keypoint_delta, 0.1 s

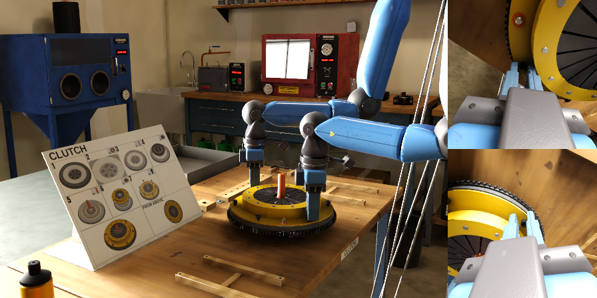R 87 441 1376, 0 100 0, 7 0 100, 18. L 219 440 1146, 0 100 0, 7 0 100, 18. Base. Camera 1343, 0 23 97, 100 1 0

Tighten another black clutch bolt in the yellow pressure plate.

R500500497511501519490501481 L499499502490500483511501521
